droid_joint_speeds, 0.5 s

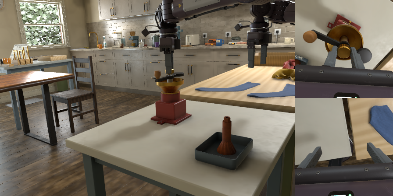R joints -4 -7 -1 107 -31 -104 30, 416 -153 997, 0 0 -100, 0 -100 0, 110. L joints 42 -3 -5 46 -30 -88 64, 635 133 996, 0 0 -100, 47 -88 0, 31. Torso joints 944. Base. Camera 21 873 1127, 69 -68 -24, -71 -70 -6

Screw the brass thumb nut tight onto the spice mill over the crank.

[0.00, 0.00, 0.00, 0.00, 0.00, 0.00, 0.00, 0.00, 0.31, 0.13, -0.25, -0.45, -0.85, 0.34, -1.26, 0.81, 0.000, 0.000, 0.000, 0.000]
